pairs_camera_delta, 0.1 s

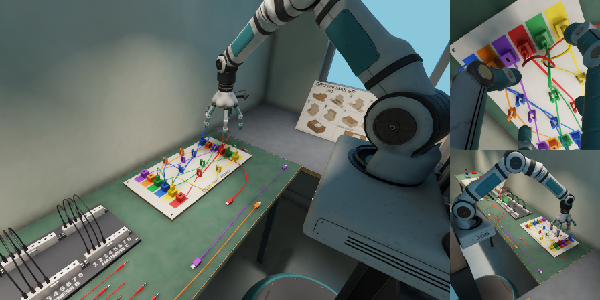R -8 -116 1006, -7 84 54, -50 44 -75, 95, tips 0 -20 146, 69 -23 150, 42 58 150, -43 59 149, -110 -36 130. Base. Camera 1367, 7 -84 -54

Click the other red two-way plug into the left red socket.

position x=+1 y=+4 z=-6 rotation rx=-0.2 ry=+1.9 rz=+1.2 thumb thumb_x=+0 thumb_y=+0 thumb_z=+0 index index_x=+12 index_y=-4 index_z=-3 middle middle_x=-8 middle_y=-11 middle_z=+1 ring ring_x=-7 ring_y=+11 ring_z=-4 little little_x=-1 little_y=+0 little_z=-1
